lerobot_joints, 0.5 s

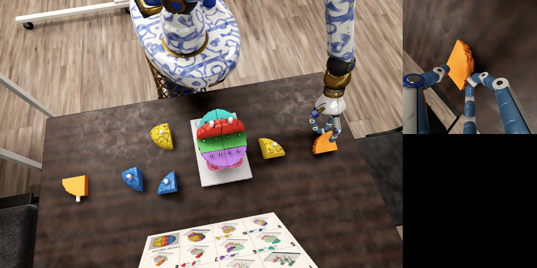R joints -58 61 -15 92 -45 21 -70, 514 332 783, 48 -12 -87, -83 24 -50, 36, tips 0 -50 146, 12 6 147, -12 7 146. Torso joints 573. Base. Camera 635 -189 1566, -36 14 -92, 43 90 -3
{"j1.pos": -58.1, "j2.pos": 61.0, "j3.pos": -14.6, "j4.pos": 92.5, "j5.pos": -45.3, "j6.pos": 20.6, "j7.pos": -70.2, "grip.pos": 25, "thumb_x.pos": 0.0, "thumb_y.pos": -50.1, "thumb_z.pos": 146.2, "index_x.pos": 11.8, "index_y.pos": 6.3, "index_z.pos": 146.6, "middle_x.pos": -12.3, "middle_y.pos": 6.8, "middle_z.pos": 146.3, "t1.pos": 572.8, "forward.pos": 0.0, "left.pos": 0.0, "turn_left.pos": 0.0}

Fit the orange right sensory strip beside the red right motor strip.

{"j1.pos": -43.7, "j2.pos": 56.0, "j3.pos": -3.2, "j4.pos": 86.7, "j5.pos": -41.4, "j6.pos": 29.0, "j7.pos": -87.0, "grip.pos": 19, "thumb_x.pos": 0.0, "thumb_y.pos": -50.3, "thumb_z.pos": 146.2, "index_x.pos": 4.9, "index_y.pos": 5.2, "index_z.pos": 143.6, "middle_x.pos": -4.9, "middle_y.pos": 6.0, "middle_z.pos": 143.0, "t1.pos": 572.8, "forward.pos": 0.0, "left.pos": -0.1, "turn_left.pos": 0.0}
